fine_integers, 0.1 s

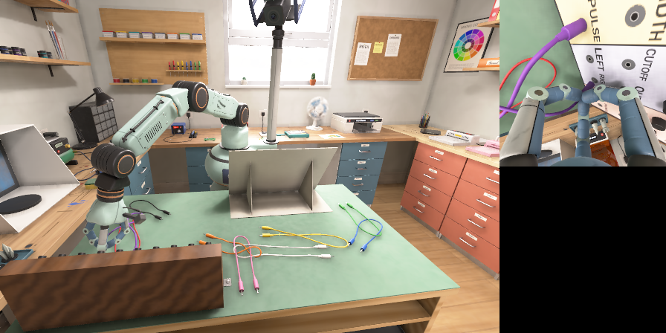R 609 -402 898, 14 -24 -96, 67 -69 27, 2, tips 0 -9 133, 6 4 130, -8 6 134. Base. Camera 1141 -74 1339, -92 12 -38, 13 99 1
60936,-40155,89764,26553,10699,511,161,0,-891,13313,597,374,13002,-824,642,13354,0,0,0

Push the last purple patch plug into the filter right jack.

61364,-40063,89411,26555,10695,526,0,0,-280,12909,306,188,12799,-107,56,12756,-1,2,1
